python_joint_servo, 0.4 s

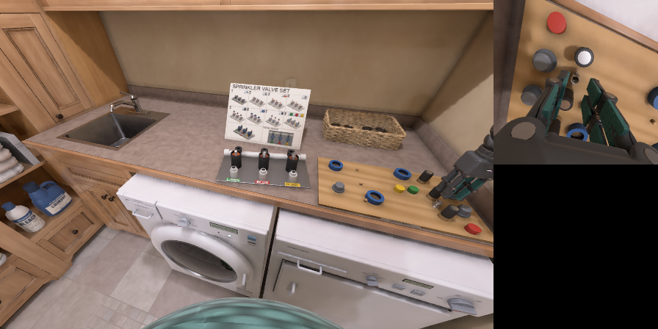R joints 152 21 -32 102 -1 -43 149, 606 -642 96, 0 1 -100, 11 99 1, 31. Torso joints 660. Base. Camera 135 8 558, 76 7 -65, 10 -100 0
arm.servo_j([2.650, 0.375, -0.562, 1.780, -0.024, -0.756, 2.603])
arm.gripper.move(0.031)
torso.move(0.660)
base.move(0.000, 0.000, 0.000)

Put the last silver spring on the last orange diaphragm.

arm.servo_j([2.620, 0.353, -0.583, 1.780, 0.043, -0.745, 2.591])
